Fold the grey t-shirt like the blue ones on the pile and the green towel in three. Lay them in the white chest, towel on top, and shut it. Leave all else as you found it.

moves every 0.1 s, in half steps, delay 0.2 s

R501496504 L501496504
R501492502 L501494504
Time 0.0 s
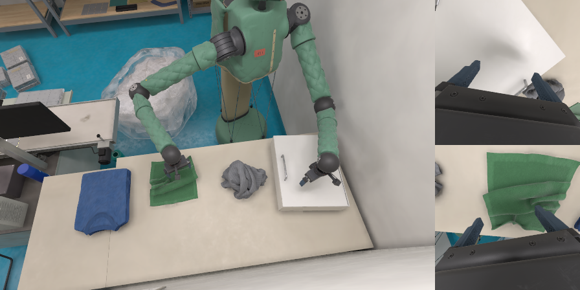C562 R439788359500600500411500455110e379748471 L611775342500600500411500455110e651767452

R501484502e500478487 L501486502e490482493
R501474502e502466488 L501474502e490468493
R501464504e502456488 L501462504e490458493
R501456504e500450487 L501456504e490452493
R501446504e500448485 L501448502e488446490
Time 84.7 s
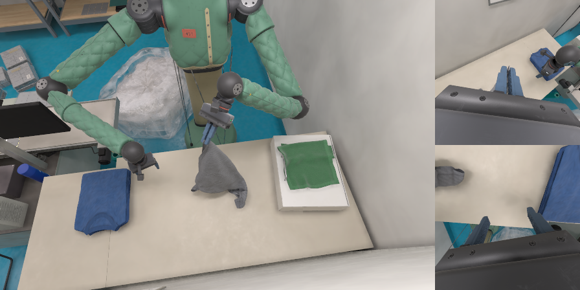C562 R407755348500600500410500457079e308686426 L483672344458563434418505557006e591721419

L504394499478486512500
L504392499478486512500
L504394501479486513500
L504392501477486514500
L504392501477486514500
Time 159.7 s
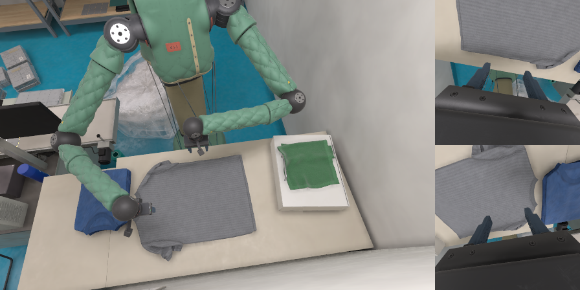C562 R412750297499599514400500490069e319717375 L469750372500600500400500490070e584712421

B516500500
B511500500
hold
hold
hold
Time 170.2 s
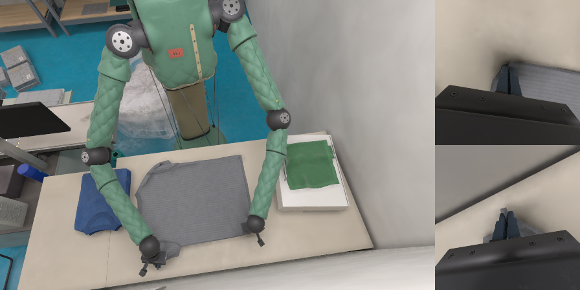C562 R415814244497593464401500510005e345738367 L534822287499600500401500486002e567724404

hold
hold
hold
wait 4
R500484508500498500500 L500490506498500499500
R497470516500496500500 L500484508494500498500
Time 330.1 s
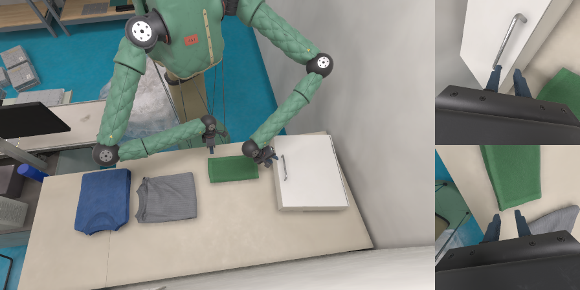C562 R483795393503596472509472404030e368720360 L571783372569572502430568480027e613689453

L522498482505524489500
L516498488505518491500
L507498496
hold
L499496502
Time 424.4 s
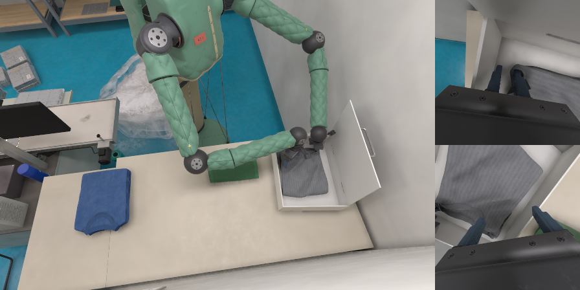C562 R595788371509598481426494433099e466733354 L646814409531594514504513401024e623707516

R531502459497534495500 L498494501498500501500
R533504460497534497500 L499496504498500499500
R531504459497534497500e552494520 L498496501498500499500
R533504460497534495500 L498496501498502499500
R532502457497532495500 L498496501498502499500
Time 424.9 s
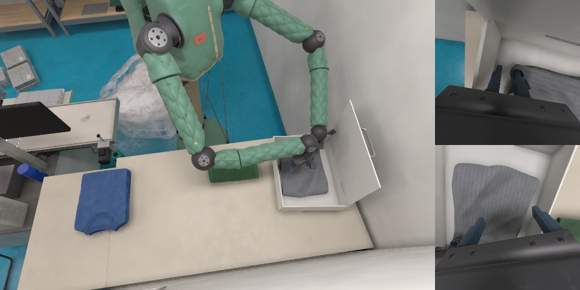C562 R605790359505597477408496461099e474735358 L646814409531595512504511401024e624707518

R531504461497532495500 L499494502498500499500
R531506461495534494500 L499494502498500499500
R533512468497532497500 L498496501498500499500
R533524473497522497500 L498496501496500501500
R533538481499510498500 L498494499496502501500
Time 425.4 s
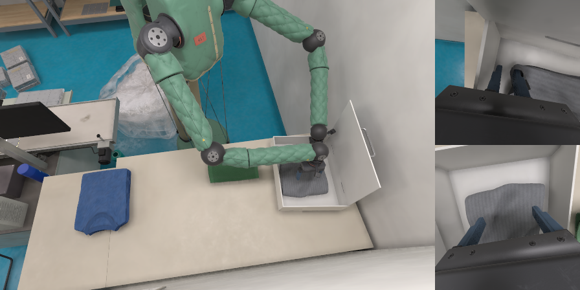C562 R614792348501596473400499492099e485734364 L646813409531595510503509400024e624706519

R535552490499504498500
R535556496e569488546 L496494501496502499500
R528552498
R520536498
R508518500
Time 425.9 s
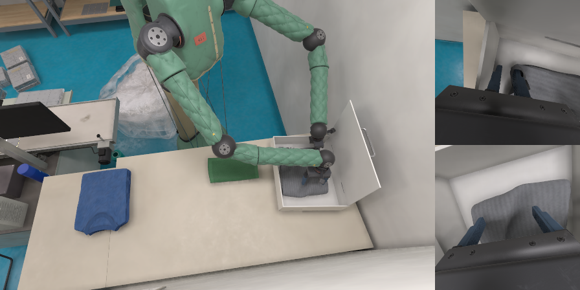C562 R625806344500596472400500501099e498733372 L646813409531595506501506400024e625706521

hold
hold
hold
hold
L498496499
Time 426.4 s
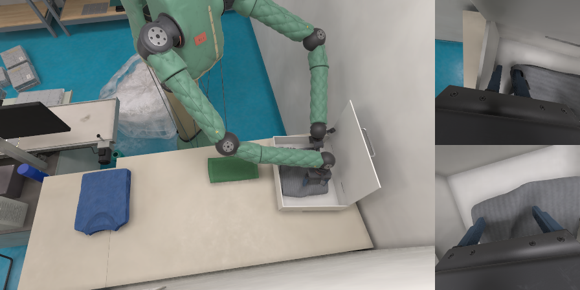C562 R627810344500596472400500500099e501733376 L646813409531595506501505400024e625706521

L498498499
hold
L498496499
hold
hold
hold
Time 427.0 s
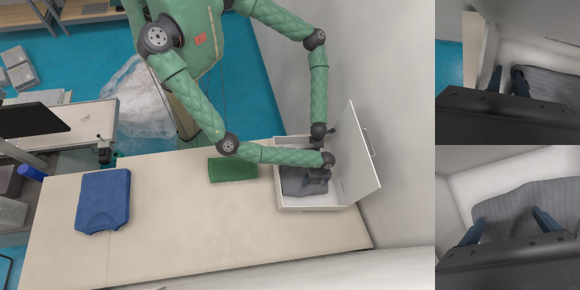C562 R627810344500596472400500500099e502733376 L646813409531595506501505400024e625706521

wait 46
R498512501
R498526501
R498532501
R499532502502500501500
R497532503
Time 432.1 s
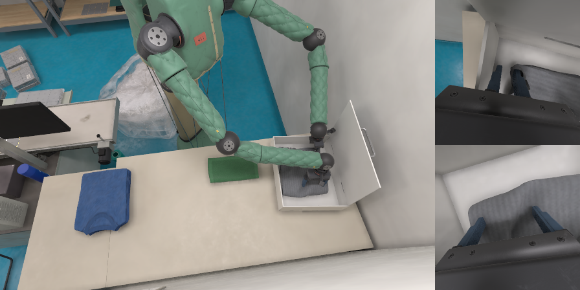C562 R627814344500596472400500500099e502733377 L646813409531595506501505400024e625706521

R495528503
R497516503
R496504501
hold
hold
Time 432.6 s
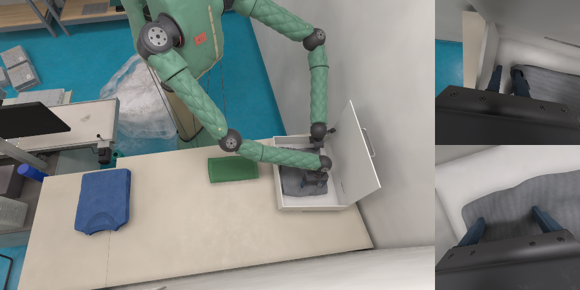C562 R627821345500596473400500500099e505735381 L646813409531595506501505400024e625706521

hold
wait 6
R497500497
R496500493
R495498490
R495498488
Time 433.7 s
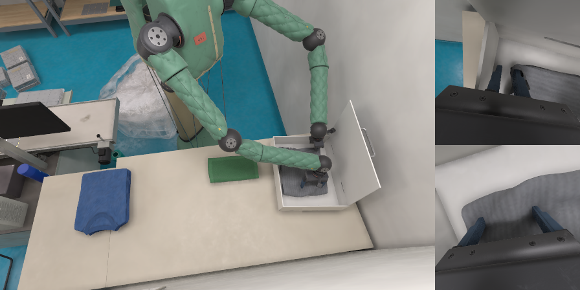C562 R627821344500596473400500500099e505735381 L646813409531595506501505400024e625706521

R496498486499500502500
R493498488
R493496488
R494496486
R495496484
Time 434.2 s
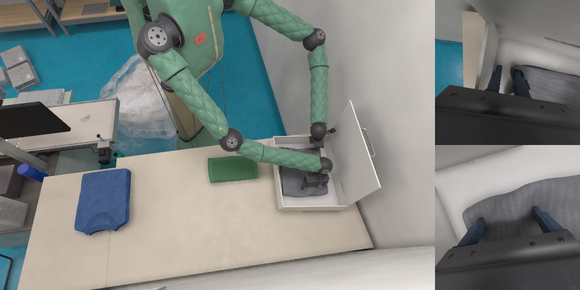C562 R627821342500596473400500500099e506734381 L646813409531595506501505400024e625706521

R496496486
R495496488
R495496488
R495496490
hold
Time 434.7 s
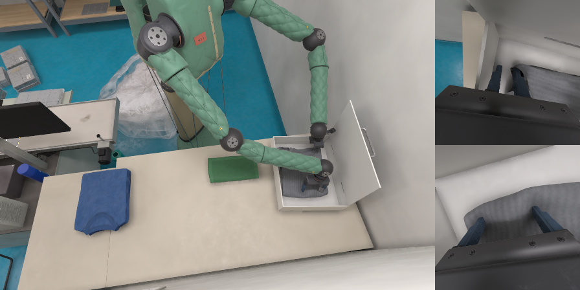C562 R627821339500596473400500500099e507733381 L646813409531595506501505400024e625706521

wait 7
R496496499
hold
R496500499
hold
R496500499
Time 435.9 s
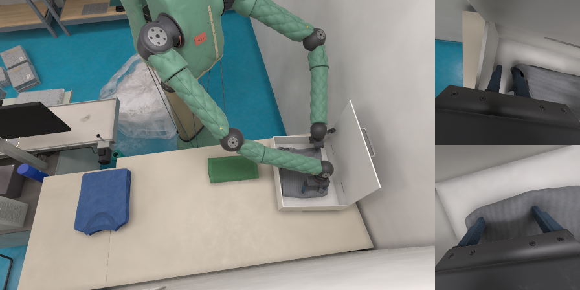C562 R627821337500596473400500500099e507732381 L646813409531595506501505400024e625706521

R494502498
hold
hold
hold
R496502499
hold
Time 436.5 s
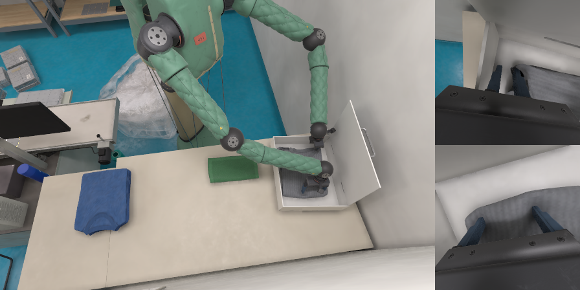C562 R627821337500596473400500500099e507732381 L646813409531595506501505400024e625706521

L496494499496500501500
R494502498 L496490499491502501500
R494504498 L498486501491504501500
L496484499489504501500
L495484496489502503500
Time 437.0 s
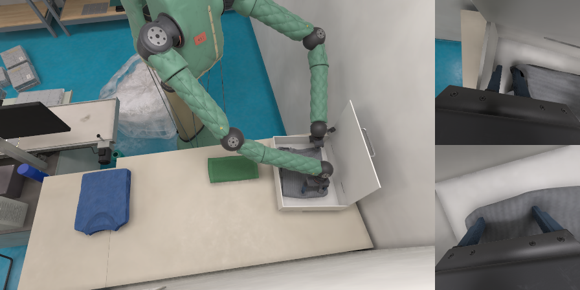C562 R627822337500596473400500500099e508732381 L646812409530595501500501400024e625706523

L496486499491502503500
L496486499491504501500
L496486499489504501500
L496486499489502503500e501500509
L496486499489502503500
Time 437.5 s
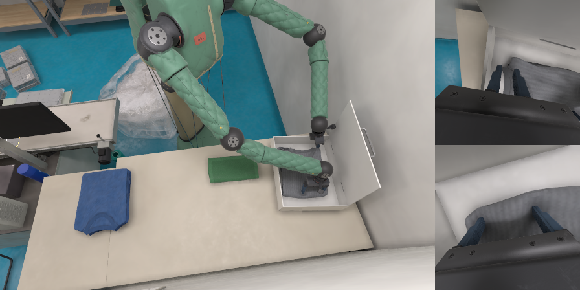C562 R627822337500596473400500500099e508732381 L646809408528595491497492400024e627706529

L496484499489504503500
L496484499487504502500
L496486499487504500500
L496488501489504501500
L496486501489502503500
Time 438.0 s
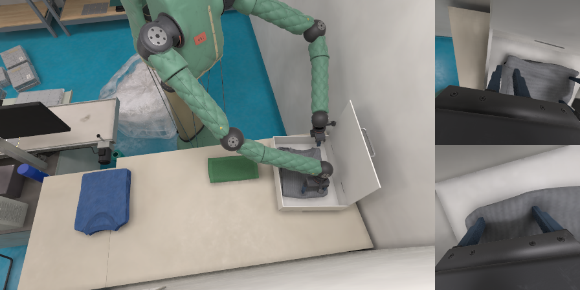C562 R627822337500596473400500500099e508732381 L646805408526594479495480402024e628705536

L496486501487502502500
L496486499487504502500
L496486499487504502500
L496484501489504501500
L496484501489502501500
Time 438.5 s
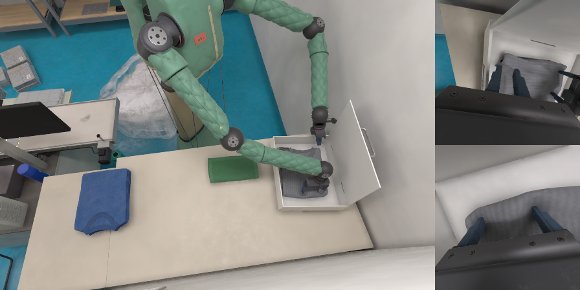C562 R627822337500596473400500500099e508732381 L645802408523592468492469405024e628705543

L496484499489502501500
L498486501489502501500
L498486501490502499500e501498504
L496488501490504499500e499500502
L496486501492504500500
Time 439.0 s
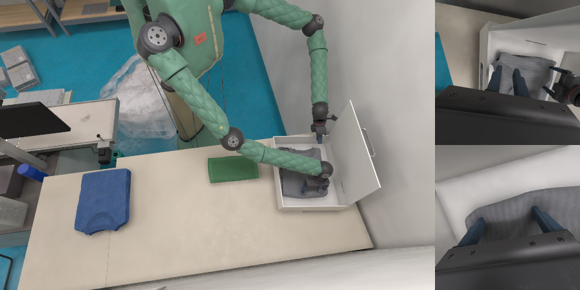C562 R627822337500596473400500500099e508732381 L645799408522588458491459409024e628706550

L495486503492502500500
L495486503491502501500
L495486503491502501500
L498484501492502500500
L498488501494502498500
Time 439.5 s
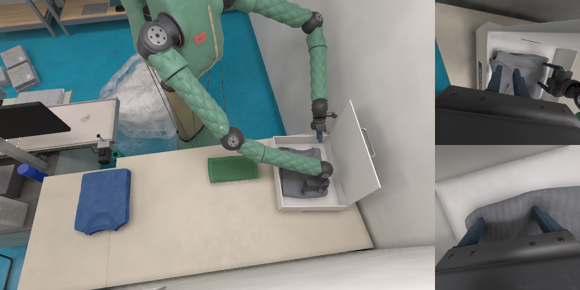C562 R627822337500596473400500500099e508732381 L645796409520584450488452413024e628705555

hold
L496496499498500499500
hold
hold
hold
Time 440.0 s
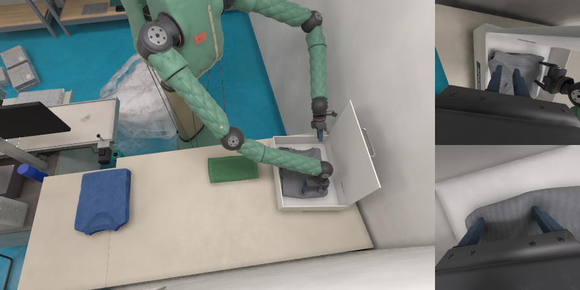C562 R627822337500596473400500500099e508732381 L645794409521582447487448415024e628706557

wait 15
R494500500
R495488503
R494472506499500502490
R490452512502500501490
R486438517504500499490
R483432520511500499480
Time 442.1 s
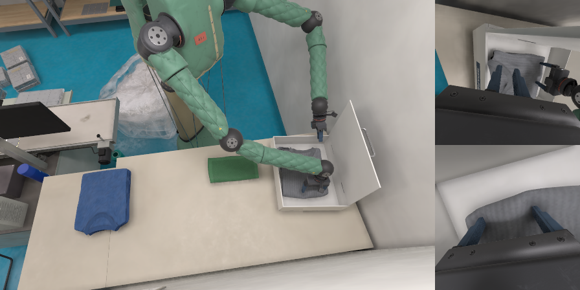C562 R627818338500596473400500500099e506732380 L645795409520582447487448415024e628706558

R480434519518500497500
R476438518518500497500e489492482
R474438517518500497500e487492481
R476438518520500498500e490492484
R475438520520500498500
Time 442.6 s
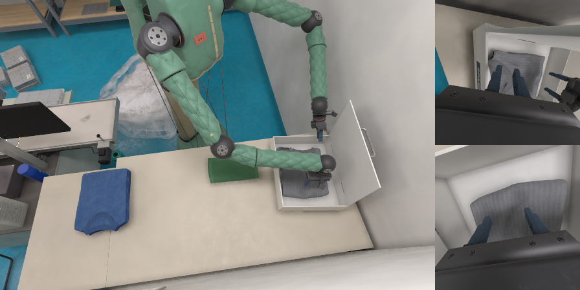C562 R622801343502599485400502500070e496733371 L645794409521582447487448416024e628706558

R473438519520500498500
R474436517520500496500
R474436517518500495500
R476438518518498497500
R479450514515498498500
